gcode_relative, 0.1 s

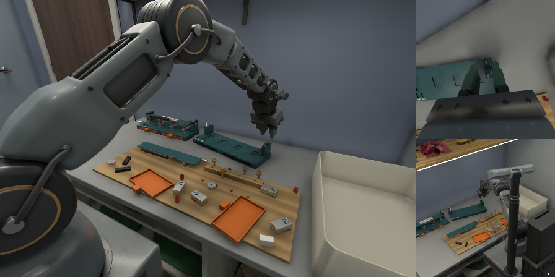R 691 -193 118, 48 -13 -87, -27 -96 0, 27. Base. Camera 11 -287 377, 81 42 -41, 46 -89 1

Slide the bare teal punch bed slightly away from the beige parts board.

G91 G1 X0.1 Y0.4 Z-11.9
